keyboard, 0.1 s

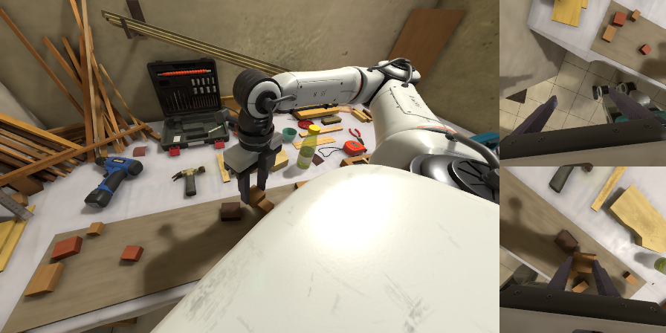R 10 365 264, 0 100 0, 72 1 70, 49. L -415 235 -145, 0 100 1, 68 0 73, 128. Base. Camera 461, 0 71 70, 100 0 0

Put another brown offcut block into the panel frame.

R> d20 w12 e2 x10
